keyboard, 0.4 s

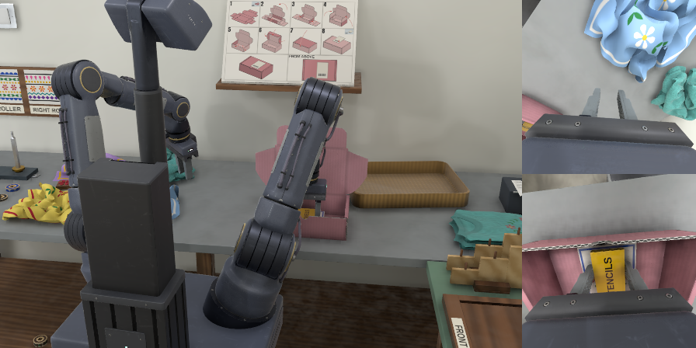R 121 771 1484, 0 100 -1, -99 0 16, 54. L -228 663 1584, 6 97 23, -61 -15 78, 30. Base. Camera 801, 0 39 92, 100 1 0

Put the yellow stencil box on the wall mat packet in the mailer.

R> r2 z13 L> d4 r2 s15 k2 q26 l5 z40
